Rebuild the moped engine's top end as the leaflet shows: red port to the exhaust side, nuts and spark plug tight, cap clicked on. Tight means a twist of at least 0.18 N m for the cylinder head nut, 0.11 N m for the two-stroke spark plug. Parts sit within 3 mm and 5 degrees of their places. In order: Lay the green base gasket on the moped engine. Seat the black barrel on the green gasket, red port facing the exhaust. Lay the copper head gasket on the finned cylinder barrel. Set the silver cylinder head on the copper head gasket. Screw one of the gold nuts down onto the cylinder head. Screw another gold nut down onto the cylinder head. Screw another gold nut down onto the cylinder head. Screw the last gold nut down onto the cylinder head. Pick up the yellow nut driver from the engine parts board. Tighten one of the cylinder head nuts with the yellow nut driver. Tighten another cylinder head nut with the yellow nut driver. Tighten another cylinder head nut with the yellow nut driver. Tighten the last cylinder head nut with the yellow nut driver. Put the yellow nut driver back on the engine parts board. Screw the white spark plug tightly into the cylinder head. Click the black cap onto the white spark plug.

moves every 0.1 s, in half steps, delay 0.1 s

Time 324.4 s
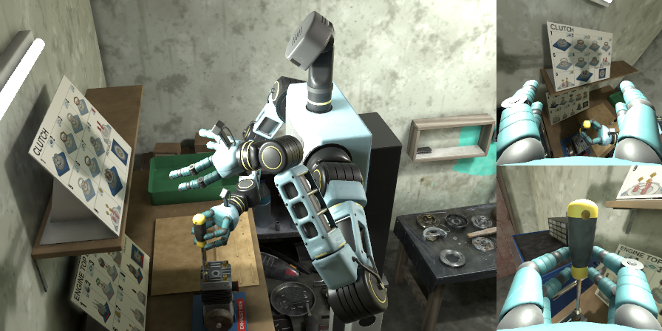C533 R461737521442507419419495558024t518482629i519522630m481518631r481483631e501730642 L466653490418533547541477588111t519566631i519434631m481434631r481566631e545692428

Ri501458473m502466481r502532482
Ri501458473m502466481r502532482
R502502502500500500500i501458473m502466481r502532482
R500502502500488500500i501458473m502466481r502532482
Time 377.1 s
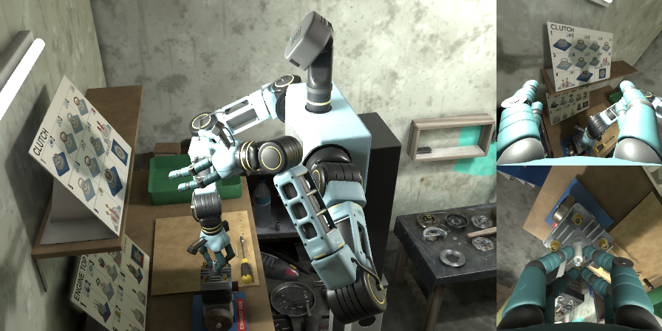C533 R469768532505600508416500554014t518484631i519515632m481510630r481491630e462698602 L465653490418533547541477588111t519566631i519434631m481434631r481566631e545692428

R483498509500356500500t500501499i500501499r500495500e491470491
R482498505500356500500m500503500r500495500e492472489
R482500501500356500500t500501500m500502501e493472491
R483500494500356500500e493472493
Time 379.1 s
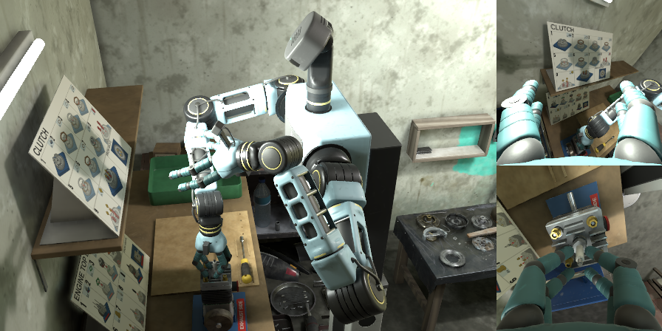C533 R465768524498600490597500477014t518485631i519515631m481515631r481485631e459684599 L465653490418533547541477588111t519566631i519434631m481434631r481566631e545692428

hold
R503498504t500505500i500495500m500495500r500504500
hold
Rt500505500m500495500
Rt500501500i500501500m500495500r500504501
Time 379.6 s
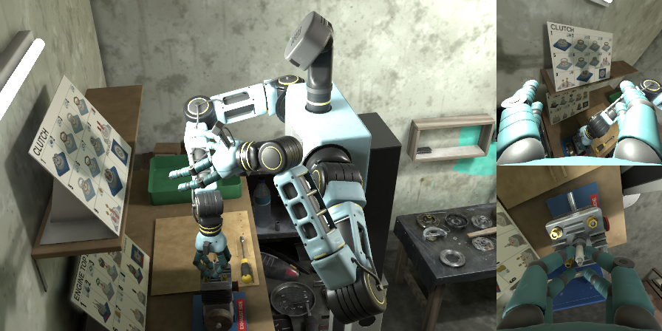C533 R465768524498600490597500477009t518489631i519513631m481512631r481488631e459684599 L465653490418533547541477588111t519566631i519434631m481434631r481566631e545692428

Rm500495500
Rt500500499m500495500r500504500
Rm500496500r500505500
Rt500504498i500495498m500496498r500504498
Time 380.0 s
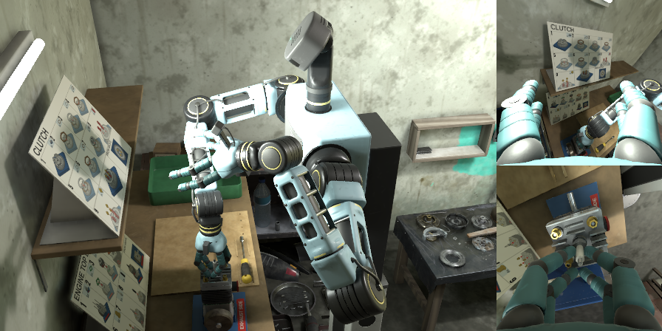C533 R465768524498600490597500477010t518488631i519514631m481506631r481492631e459683599 L465653490418533547541477588111t519566631i519434631m481434631r481566631e545692428

Rt500509496i500487495m500490494r500511494
Rt500514494i500481491m500483490r500517490
R501498504500526500500i500481491m500483490r500517490
R495498507500572500500m500484491
R489498510500616500500r500516491e501504496
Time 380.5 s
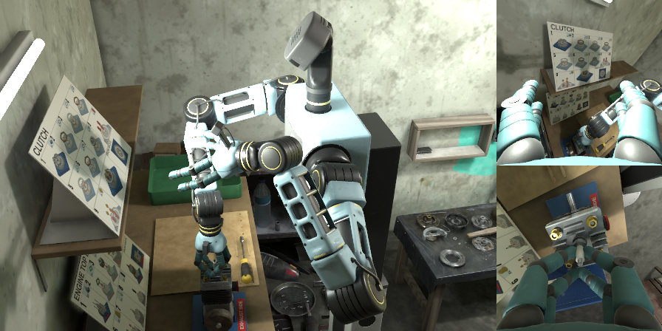C533 R465768524498600491596500471006t518490630i519512630m481505630r481494630e459684599 L465653490418533547541477588111t519566631i519434631m481434631r481566631e545692428

R488498514500642500500e502506498
R490498518500652500500e502508498
R493498521500654500500
R497498523500656500500
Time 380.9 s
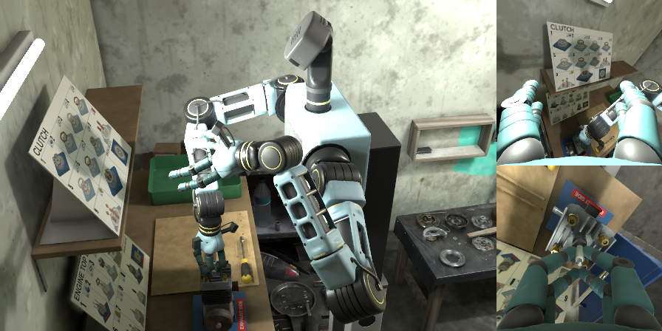C533 R463768526492600495549500413005t518490630i519511630m481505630r481494630e459685599 L465653490418533547541477588111t519566631i519434631m481434631r481566631e545692428

R501498524500656502500
R505498523500656502500e504520501
R509498523500656502500e504520501
R515498520500656500500e505522503
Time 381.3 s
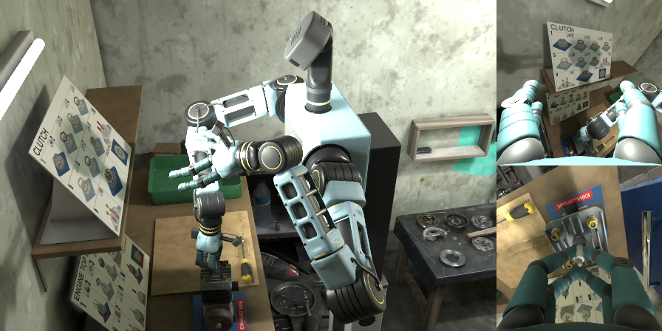C533 R463768530491599505455500411005t518490630i519511630m481505630r481494630e460689600 L465653490418533547541477588111t519566631i519434631m481434631r481566631e545692428

R519498517500656500500e505524507
R520498513500656500500e507528505
R522498509500656500500e507528507
R519498505500630502500
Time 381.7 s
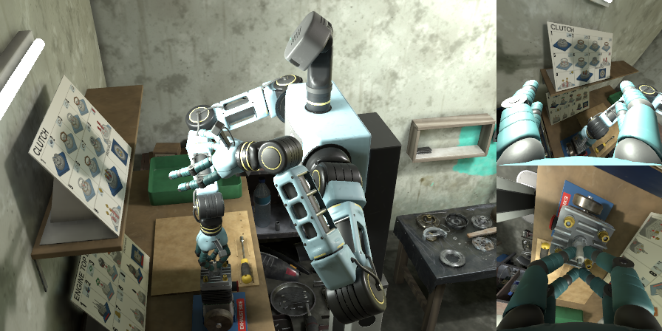C533 R465768532497599510406500467005t518490630i519511630m481505630r481494630e460692601 L465653490418533547541477588111t519566631i519434631m481434631r481566631e545692428

R513498504500584502500
hold
hold
hold
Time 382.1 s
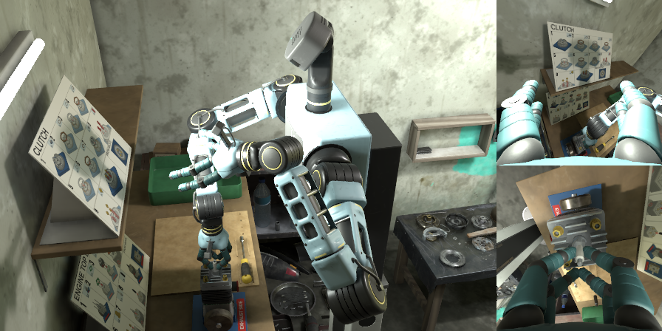C533 R467768533501599510401500513005t518490630i519511630m481505630r481494630e461695601 L465653490418532547541477588111t519566631i519434631m481434631r481566631e545692428

hold
Rt501510496i500487494m500488494r500512494
Rt500503499i500495498m500496498r500504498
Rt500499500i500501500m500501500r500499500
Rt500497500i500503500m500503500r500497500
Rt500495500i500505500m500505500r500495500
R502498502t500489499i500511500m500513500r500488500
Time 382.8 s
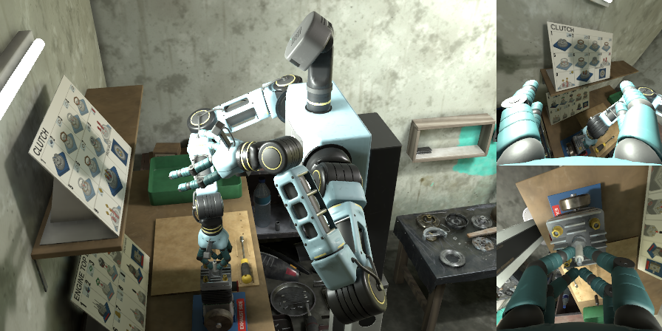C533 R467768533501599510401500514009t518488631i519513631m481507630r481492630e461695601 L465653490418533547541477588111t519566631i519434631m481434631r481566631e545692428

Rt501490500i500507501m500513501r500488501
Rt501495501
Ri500501500
Rt500501500m500503500
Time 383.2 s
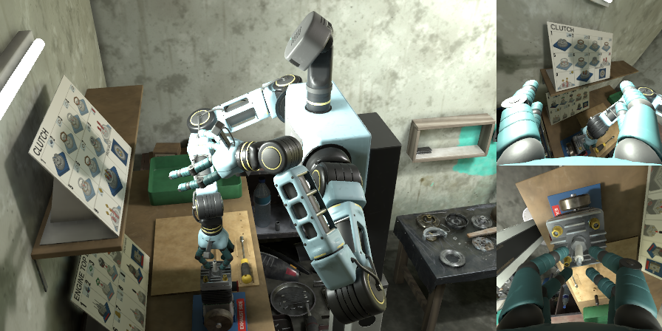C533 R467768533501599510401499514028t519478631i519521631m481519631r481481631e461695601 L465653490418533547541477588111t519566631i519434631m481434631r481566631e545692428

R500498502502496500500
R498498500520474501500r500499500
R495498497539448502500
R495506493547440501500
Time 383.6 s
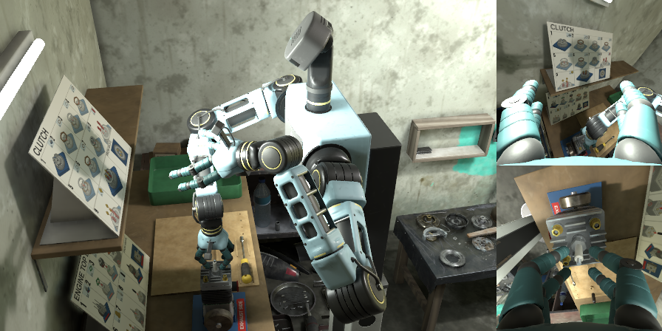C533 R467768533500599515400499507027t519479631i519521631m481522631r481479631e461695600 L465653490418533547541477588111t519566631i519434631m481434631r481566631e545692428

R497512492543446502500
R499510496529466502500
hold
hold
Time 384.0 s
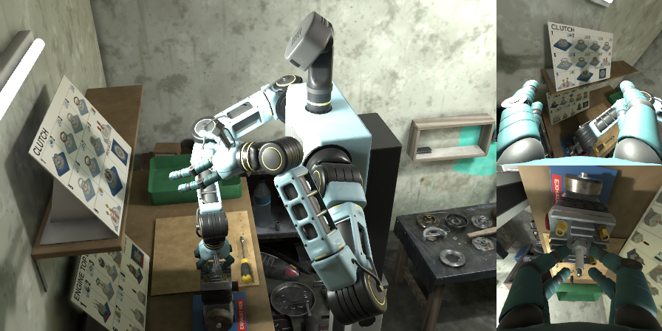C533 R466769531492593536402500479026t518479631i519521631m481522631r481479631e465694586 L466653489418532547541477588111t519566631i519434631m481434631r481566631e545692428

R499504506
Rt500498501
hold
R503502504500500500500t500505500i500497501m500495500r500505500
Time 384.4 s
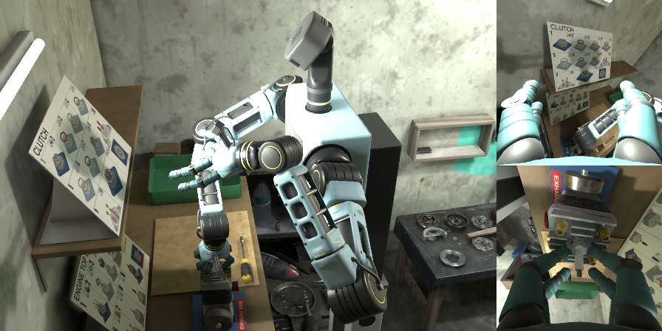C533 R466769532491593537403500477026t518478631i519520630m481522631r481479631e466694584 L465653490418533547541477588111t519566631i519434631m481434631r481566631e545691428

Ri500497501
Rt500505500r500505500
Rt500505500i500495500m500495500r500505500
Rt500500499m500495500r500505500
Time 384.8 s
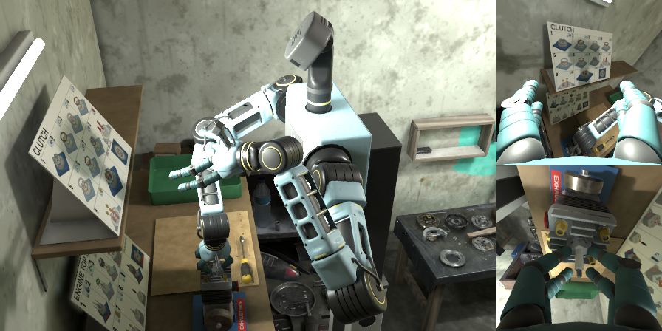C533 R466769532491593537403500477022t518483631i519520631m481517631r481483631e466694584 L465653490418533547541477588111t519566631i519434631m481434631r481566631e545692428

Rt500499500i500494500r500505500
Rm500495500r500505500
Ri500494500m500495500r500505500
Ri500494499r500505500
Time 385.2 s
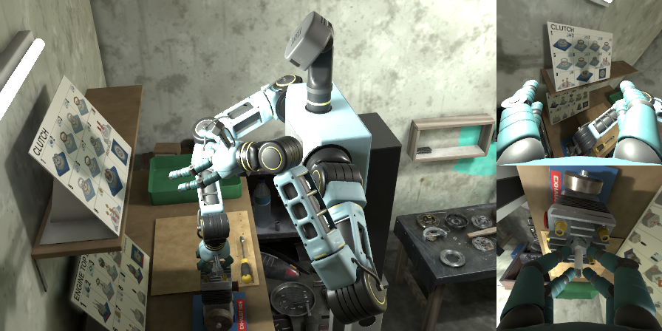C533 R466769532491593536403499477021t518481632i519518632m481512631r481489631e466694584 L465653490418533547541477588111t519566631i519434631m481434631r481566631e545692428

Ri500493499m500495500r500505500
Rm500495500r500505500
hold
Rt500512496i500484494m500487493r500514493
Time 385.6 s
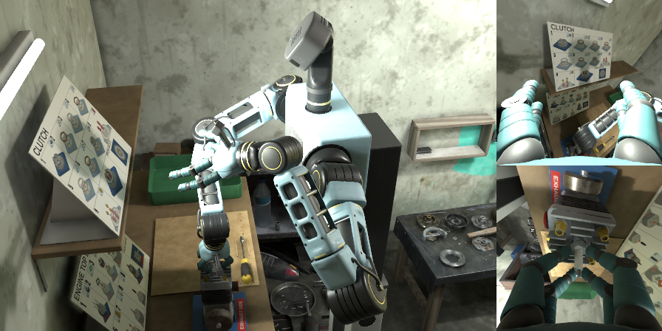C533 R466769531491593536403499477019t518481632i519517632m481507631r481493632e465694584 L465653490418533547541477588111t519566631i519434631m481434631r481566631e545692428

Rt500522490i500470484m500473482r500528481
Rt500528485i500460473m500464471r500536470
R503500504
R503500504500510500500i500460473r500535471
R505500503500526500500
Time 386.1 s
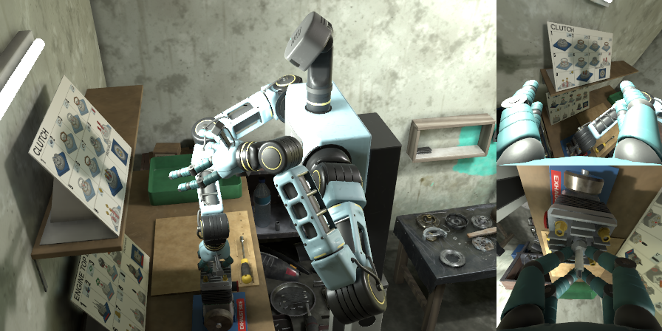C533 R466770532491593537403500477014t518485630i519515631m481505630r481496630e466694584 L465653490418533547541477588111t519566631i519434631m481434631r481566631e545692428

R507500505500542500500
R507500505500552500500
R508500503500556500500e503506504
R508500503500556500500
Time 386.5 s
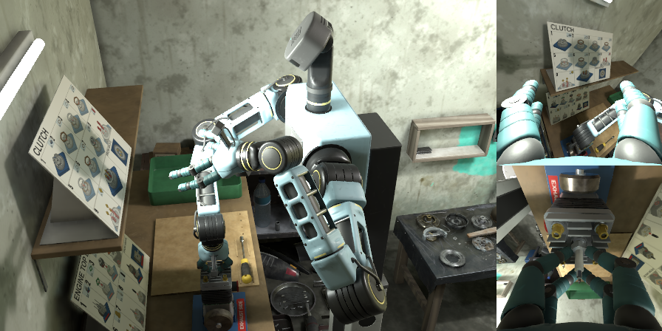C533 R466770532498593538400500495014t518485630i519515631m481505630r481496630e466695585 L465653490418533547541477588111t519566631i519434631m481434631r481566631e545692428

R507500503500548500500
R507500503
R505500503500516500500
hold
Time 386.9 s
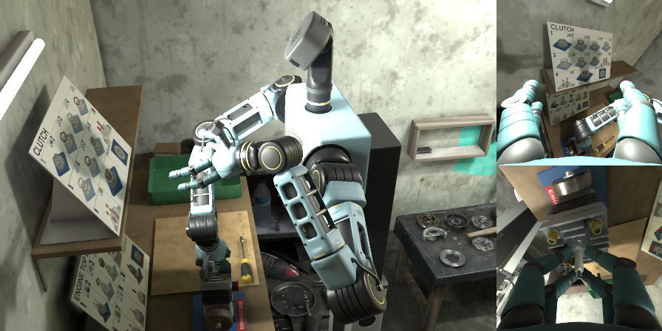C533 R467770532508593537402499522014t518485630i519515631m481505630r481496630e466696585 L465653490418533547541477588111t519566631i519434631m481434631r481566631e545692428

hold
hold
R505500503500512500500
R505500503500522500500
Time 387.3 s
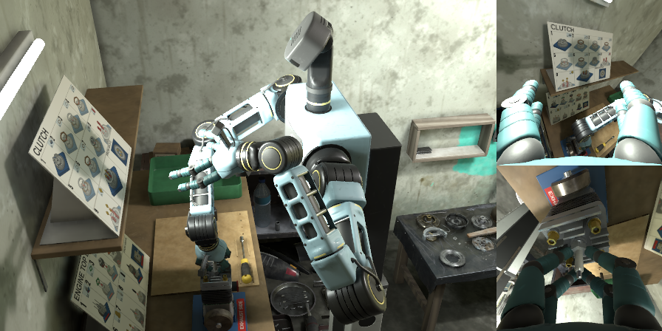C533 R468770532508593537403499524014t518485630i519515631m481505630r481496630e466696585 L465653490418533547541477588111t519566631i519434631m481434631r481566631e545692428

R505500503500522500500
hold
hold
R505498503500504500500
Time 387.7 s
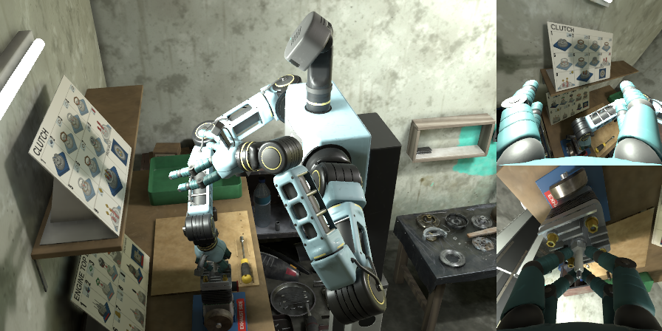C533 R468770532512593536406499533014t517485630i519515631m481505630r481496630e466697586 L465653490418533547541477588111t519566631i519434631m481434631r481566631e545692428

hold
hold
hold
R503470504t501514494i499478489m500480488r500520488
R503442508t501500500i500499500m500499500r500499500
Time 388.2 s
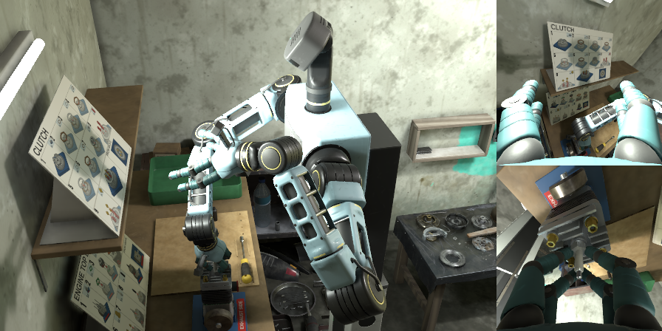C533 R468770532512593536406499534014t517485630i519515631m481505630r481496630e466697586 L465653490418533547541477588111t519566631i519434631m481434631r481566631e545692428

R504412526498496500500t500498500i500502500m500502500r500498500
R504406552499488504500t499492501i500508501m500504500r500496500
R504430594497478510500t500490501i500511501m500514500r500487500e463454592
R501464633499468520500t501495501i500507500m500514500r500486500
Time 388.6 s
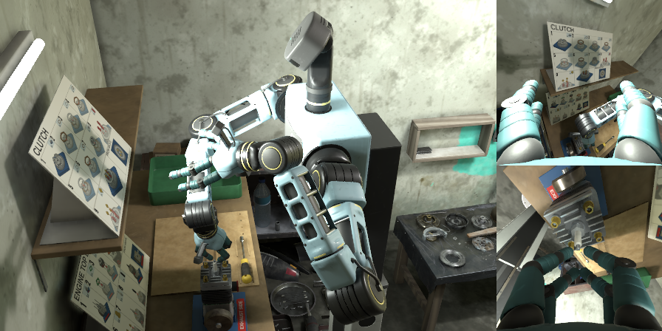C533 R468757536510593535405498531019t517482630i519516631m481509631r481492631e461691595 L466653490418532547541477588111t519566631i519434631m481434631r481566631e545692428

R503494657498460531500r500488500
R504512669500454538500t501500500m500506500
R507524671500450542500i500501500
R508530669504446544500e511470620
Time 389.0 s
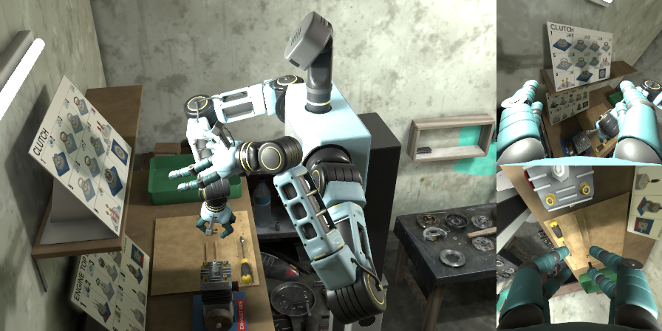C533 R467755557489594534402484513028t518478631i519522631m481521631r481479631e458687612 L465653490418532547541477588111t519566631i519434631m481434631r481566631e545692428

R508536667510444541500r500499500e518470611
R505540663515444534500e525472601
R503544663522442523500e539484616
R501546662528442512500e566506636
